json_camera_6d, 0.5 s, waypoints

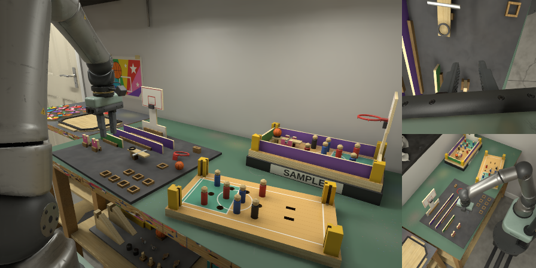R -308 -8 819, 0 95 32, -48 28 -83, 32. Base. Camera 1221, 1 -94 -33
{"arm": {"position": [-0.308, -0.008, 0.819], "rotation": [0.880, 0.158, -0.448, -0.476, 0.283, -0.833], "gripper": 0.032}, "base": [0.000, 0.000, 0.000]}

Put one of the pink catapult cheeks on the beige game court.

{"arm": {"position": [-0.384, -0.010, 0.882], "rotation": [0.786, 0.211, -0.581, -0.618, 0.251, -0.745], "gripper": 0.032}, "base": [0.000, 0.000, 0.000]}
